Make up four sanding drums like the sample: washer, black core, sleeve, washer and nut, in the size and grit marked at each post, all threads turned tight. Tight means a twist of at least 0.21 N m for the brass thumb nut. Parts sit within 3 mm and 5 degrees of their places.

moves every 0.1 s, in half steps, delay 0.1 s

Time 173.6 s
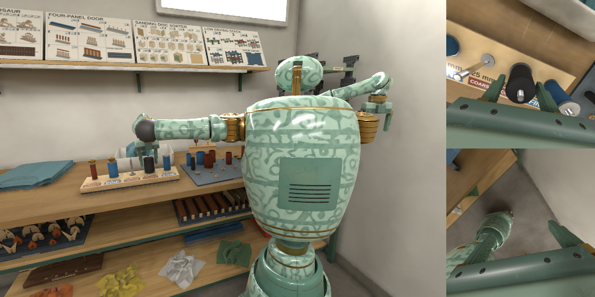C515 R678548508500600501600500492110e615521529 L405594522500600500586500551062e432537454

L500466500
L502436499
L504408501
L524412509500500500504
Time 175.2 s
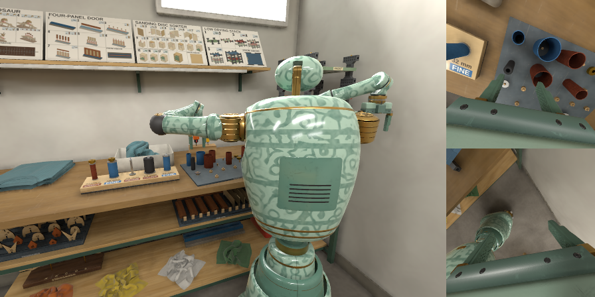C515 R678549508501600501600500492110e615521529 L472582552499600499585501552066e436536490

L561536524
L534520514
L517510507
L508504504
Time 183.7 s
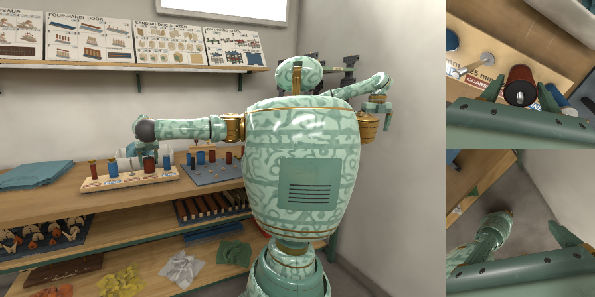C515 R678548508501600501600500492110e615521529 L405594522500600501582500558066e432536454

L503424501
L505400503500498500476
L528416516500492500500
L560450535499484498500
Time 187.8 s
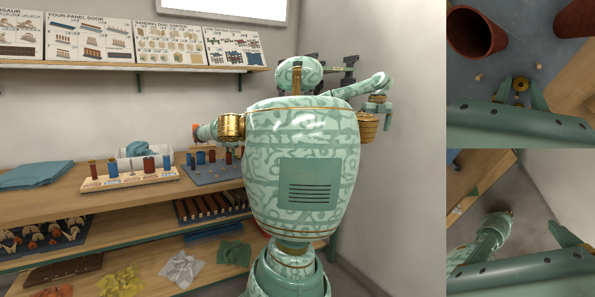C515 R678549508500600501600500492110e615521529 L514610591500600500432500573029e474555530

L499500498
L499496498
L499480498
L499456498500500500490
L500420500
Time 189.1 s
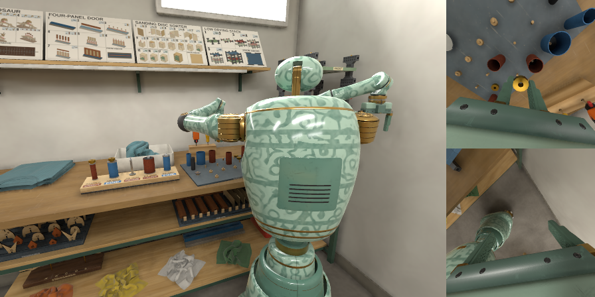C515 R678549508500600501600500492110e615521529 L490576576500600500413500550029e452538516

L384492428498458501500
L384496428500458500500
L384498428500458500500
L382500427498458501500
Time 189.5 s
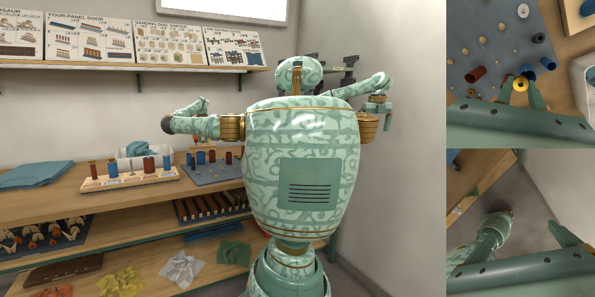C515 R678548508500600501600500492110e615521529 L466575562500600501403500522029e439538496

L382500427498458501500
L384498428498458501500
L387498430498460501500
L392498432501466502500
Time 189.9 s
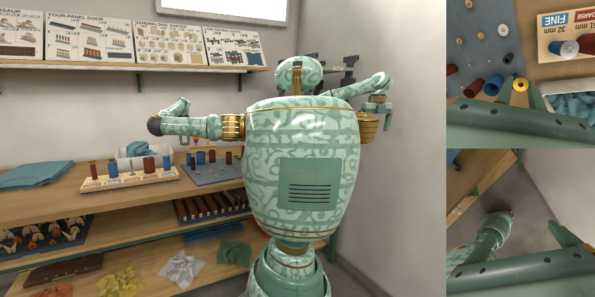C515 R678548508500600501600500492110e615521529 L443575547501600500400501493029e432535476

L400498440501474502500
L427498456
L455500472
L478500484
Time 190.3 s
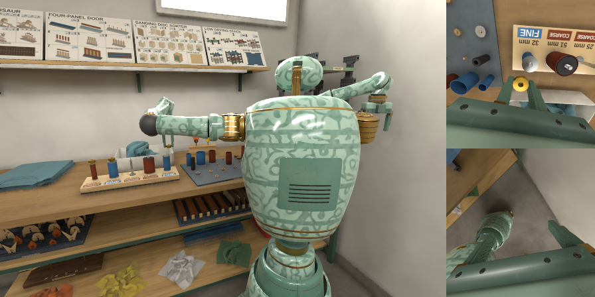C515 R678548508500600501600500492110e615521529 L427575537500600500402500481029e431532465

L489498491
hold
L499498498500498500500
hold
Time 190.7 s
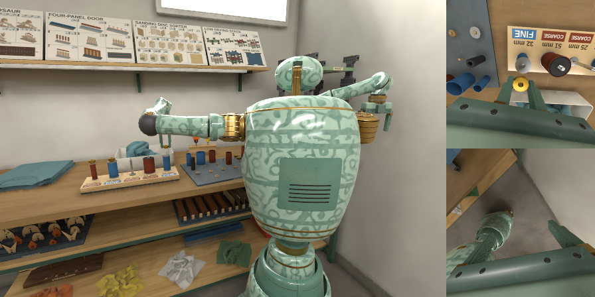C515 R678548508500600501600500492110e615521529 L425575536500600500402500481029e431532464

hold
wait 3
L503502489
L503506478
L505514469
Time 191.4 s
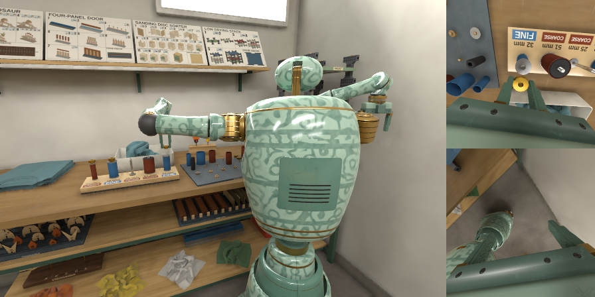C515 R678549508500600501600500492110e615521529 L426576534500600500402500480029e431531462

L505518471
L505518482
L502514493
L499514498
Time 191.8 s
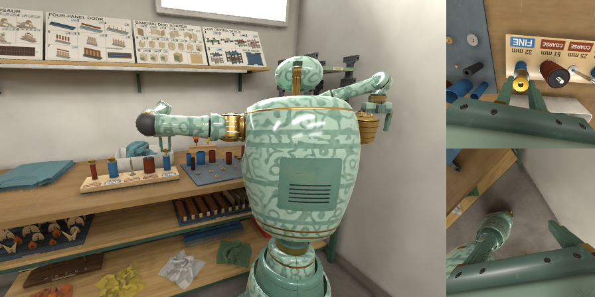C515 R678548508500600501600500492110e615521529 L426580530500600500402500480029e432531458

L499512498
L499508498
L500504500
L500502500
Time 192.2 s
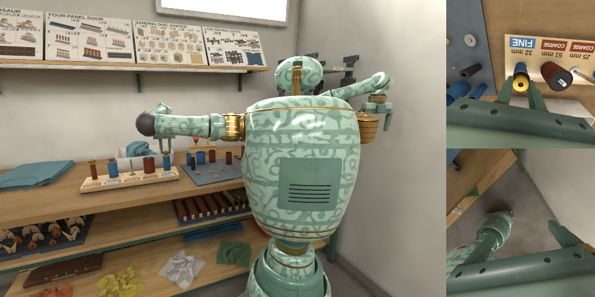C515 R678548508500600501600500492110e615521529 L426582530500600500402500480029e432531457

hold
hold
L500502500500550500500e500504500
L502502499500598500500
L502502499500620500500
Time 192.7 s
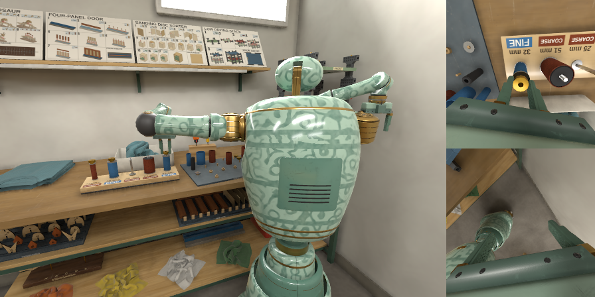C515 R678549508500600501600500492110e615521529 L426582530500600500401500514029e432531457

L502502499500620500500
L500500500500622500500e500496500
L500500500500622500500
L500500500500622500500
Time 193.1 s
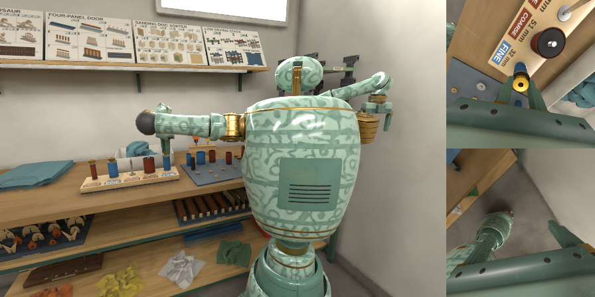C515 R678548508500600501600500492110e615521529 L426582530500600500446500584029e432530457

L500500500500622500500
L500500500500620500500e500496500
L500500500500620500500
L500500500500620500500
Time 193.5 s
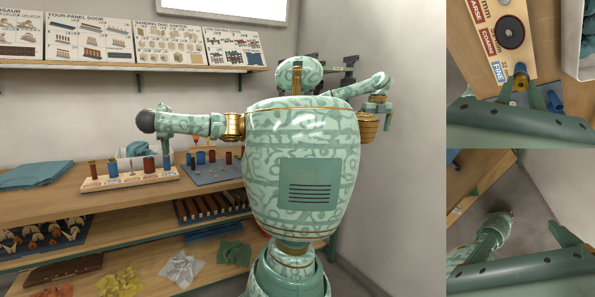C515 R678548508500600501600500492110e615521529 L426582530500600500530500595029e432528457

L500500500498622501500
L498500501498622501500e501496502
L498500501500620500500
L498500501500620500500
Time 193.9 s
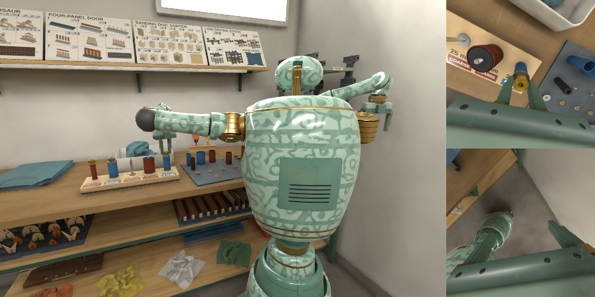C515 R678549508500600501600500492110e615521529 L426582529500600499593500538029e432526457

L498500501500620500500
L498500501500620500500e501496502
L499500503500620500500
L499500503500622500500
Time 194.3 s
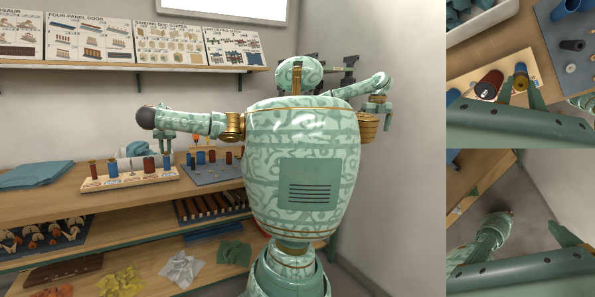C515 R678549508500600501600500492110e615521529 L426582529500600499589500454029e432525457

L499500503500622500500
L499500503500622500500e501496502
L501498502500620500500
L501498502500620500500
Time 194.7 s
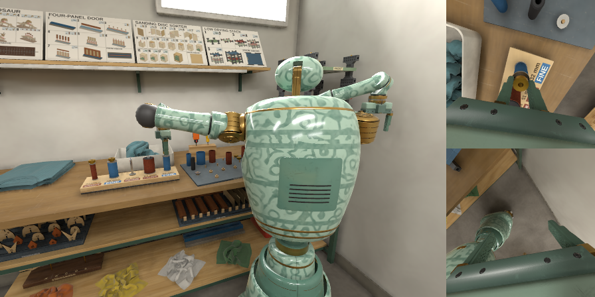C515 R678548508500600501600500492110e615521529 L426582530500600500521500402029e433523457

L501498502500620500500e501494502
L501498502498620501500
L501498502498612501500
L501498502498572501500
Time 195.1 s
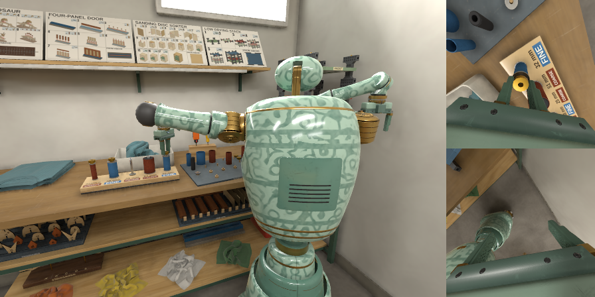C515 R678548508501600501600500492110e615521529 L426582530500600500441500419029e433521457

L501498502500528500500
hold
hold
L501498502500500500510
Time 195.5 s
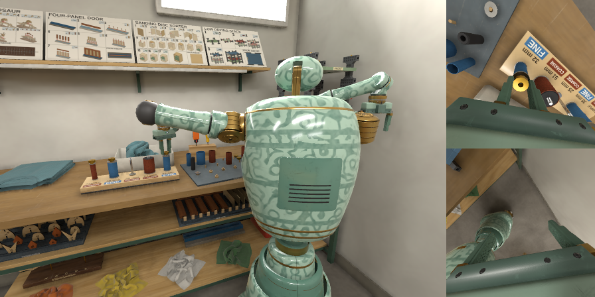C515 R678548508500600501600500492110e615521529 L426582530500600500431500428029e433521458

L501498502500500500508
L500500500500492500500
L499498498500452500500
L501496497500412500500e499510496
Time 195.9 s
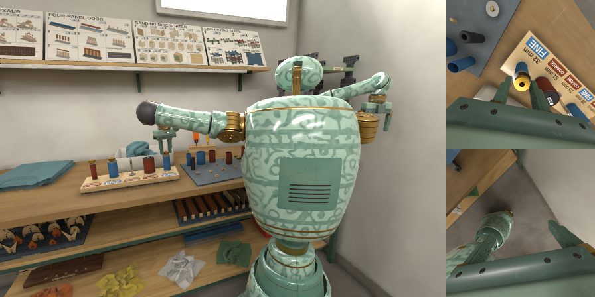C515 R678548508500600501600500492110e615521529 L426582530500600500441500419037e433521458

L501496497500390500500
L501498497502386499500
L499498498503386501500
L499500498501388502500e497512499
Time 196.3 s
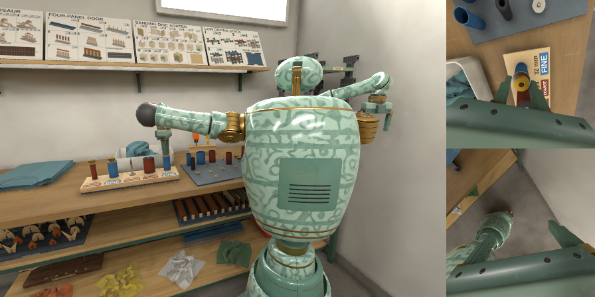C515 R678548508500600501600500492110e615521529 L426582530500600500517500401037e433522457

L500500500500386500500
L500500500502386499500
L502500499502386499500
L502498499500386500500e499508503
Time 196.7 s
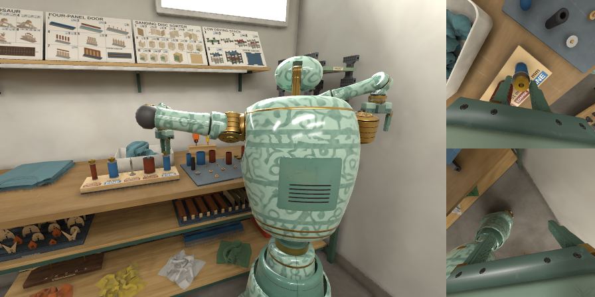C515 R678549508500600501600500492110e615521529 L426582530500600500584500445037e432524457

L502498499500386500500
L499500498500386500500
L499500498500386500500e499512496
L499498498500386500500
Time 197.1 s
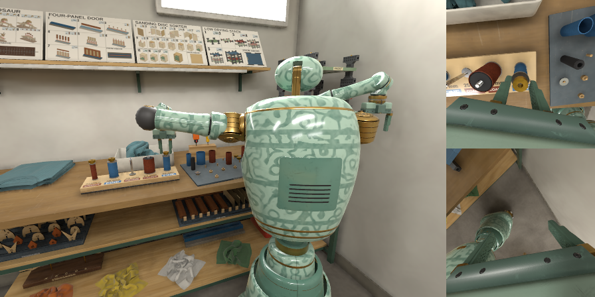C515 R678549508500600501600500492110e615521529 L426582530500600500597500525037e432526457

L500498500501386502500
L500500500501386502500
L502500499500388500500
L501500497502388499500e499512496
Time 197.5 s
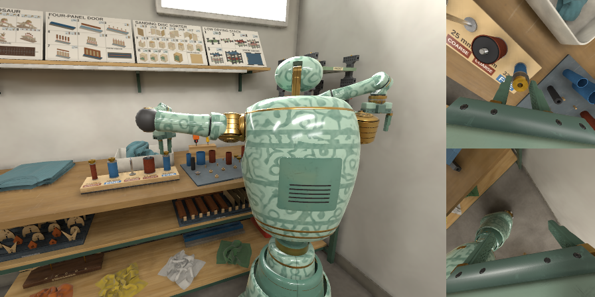C515 R678548508500600501600500492110e615521529 L426582530500600500548500588037e432527457

L499500498500386500500
L500500500500386500500
L500500500500386500500
L502498499500386500500
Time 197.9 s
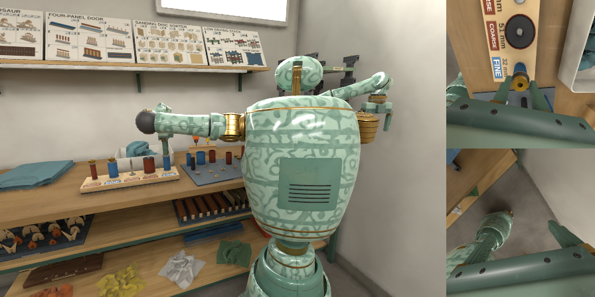C515 R678549508500600501600500492110e615521529 L426582530500600500468500595037e432529457

L501498497500388500500
L499500498500386500500e499510498
L499500498500386500500
L500500500500386500500
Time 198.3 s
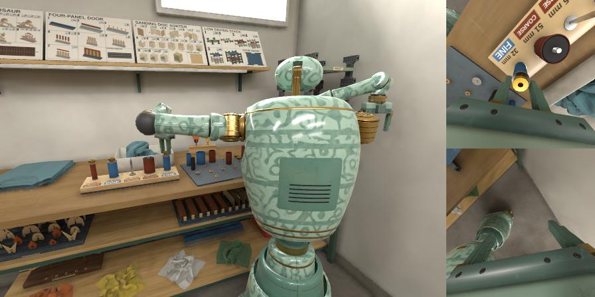C515 R678549508500600501600500492110e615521529 L426582530500600500409500541037e432530457

L500500500500386500500
L500500500500394500485
L502498499500434500500
L499498498500474500500
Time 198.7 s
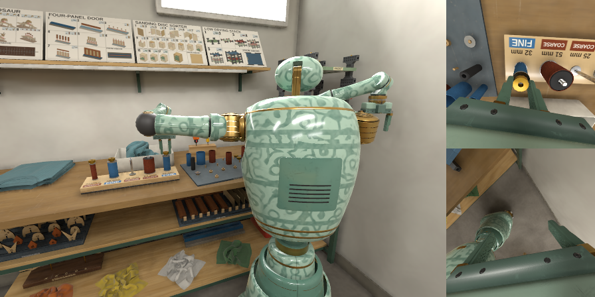C515 R678548508500600501600500492110e615521529 L426582530500600499404500473030e432531457

hold
L502498499500508500500e499510498
L502498499500548500490
L502498499500590500500
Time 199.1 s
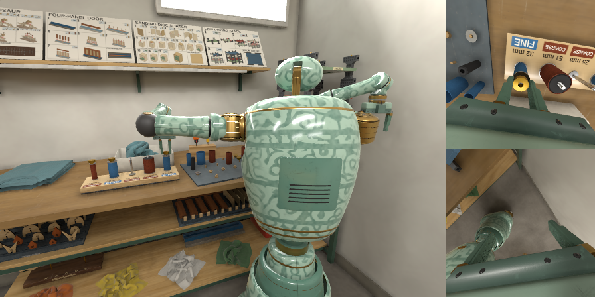C515 R677548508501600501600500492110e615521529 L426582530500600499401500484030e431532457

L499498498500612500500
L499498498500614500500
L499498498500614500500
L500498500500616500500e500498500
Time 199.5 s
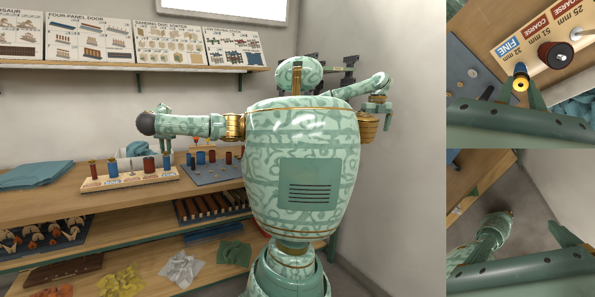C515 R678549508500600501600500492110e615521529 L426582530500600500420501561030e432530457

L500498500500616500500
L500498500500616500500
L498498501500616500500
L498498501500616500500
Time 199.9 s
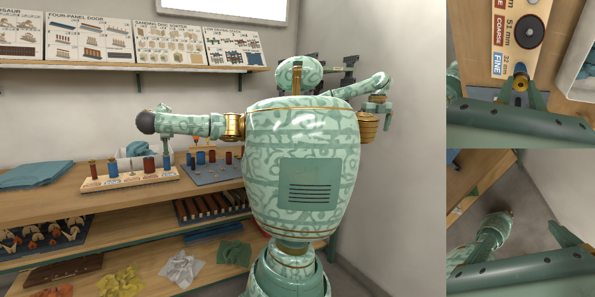C515 R678549508500600501600500492110e615521529 L426582530501600500492500600030e432529457

L498498501500616500500e501494502
L498498501501616502500
L498498501501616502500
L498496501500616500500e501494502
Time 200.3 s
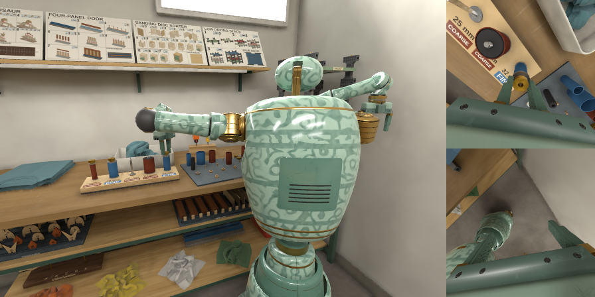C515 R678548508500600501600500492110e615521529 L426582530500600500569500573030e432527457

L499496503500614500500
L499496503500614500500
L499496503503616501500e501494502
L499496503502616499500
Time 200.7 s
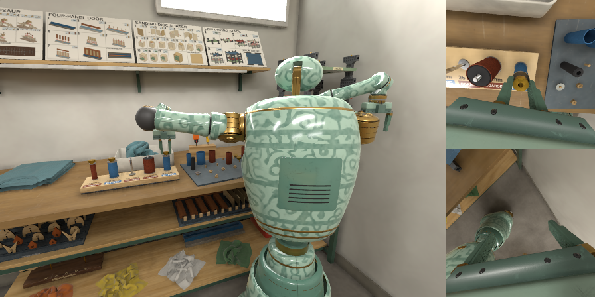C515 R678548508501600501600500492110e615521529 L426582529500600499600500499030e432525457

L501496502500616500500
L501496502500616500500e501494502
L501496502500616500500
L501496502502616499500
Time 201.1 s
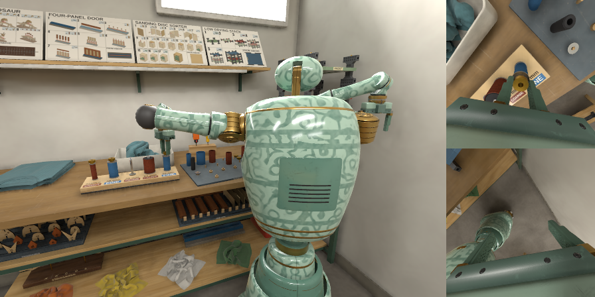C515 R678548508501600501600500492110e615521529 L426582529500600499566499425030e432524457

L501496502500616500500e501494497
L501496502500616500500
L501496502500614500500
L501496502500614500500e501494502
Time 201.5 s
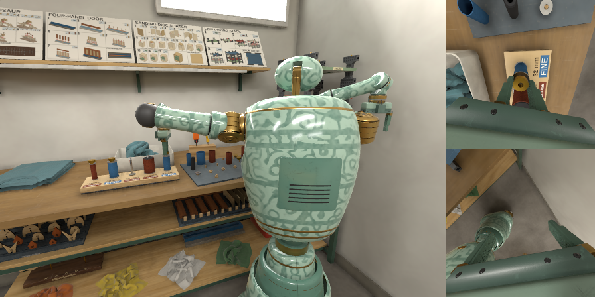C515 R678548508501600501600500492110e615521529 L426582530500600500488500401030e433522457

L501496502500616500500
L501496502500608500500
L501496502500570500500
hold
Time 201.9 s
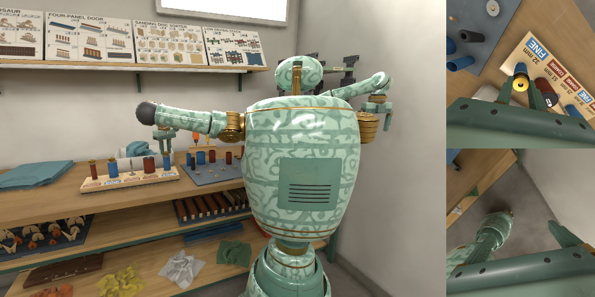C515 R678548508501600501600500492110e615521529 L426582530500600500427500432030e433520457

L500496500500504500500
hold
hold
L501496502500498500510
L501496502500498500508
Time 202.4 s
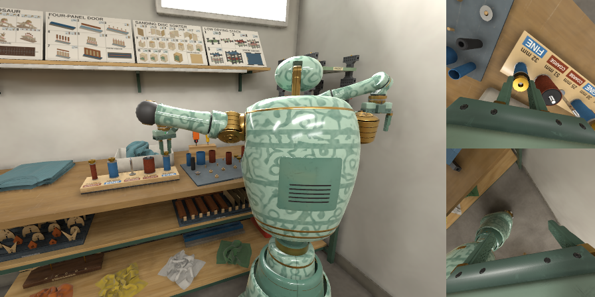C515 R678548508501600501600500492110e615521529 L426582530500600500425500434030e433520458

hold
hold
L501498497500492500500
L501498497500454500500
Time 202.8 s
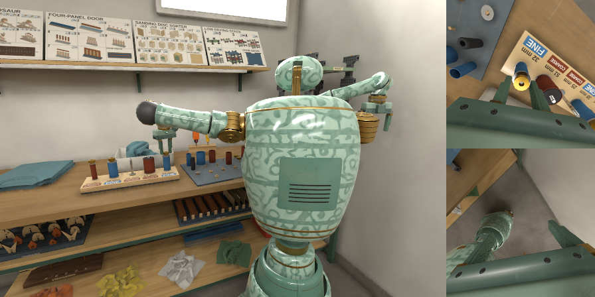C515 R678548508500600501600500492110e615521529 L426582530500600500426500433038e433520458

L499496498500414500500e499510496
L499498498500392500500
L502498499500386500500
L502498499501386502500
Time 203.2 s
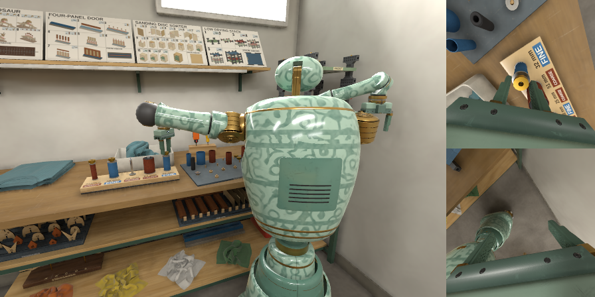C515 R678549508500600501600500492110e615521529 L426582530501600499478500403038e433522457

L499500498501386502500e497512499
L499500498502386499500
L500500500502386499500
L502500499500388500500
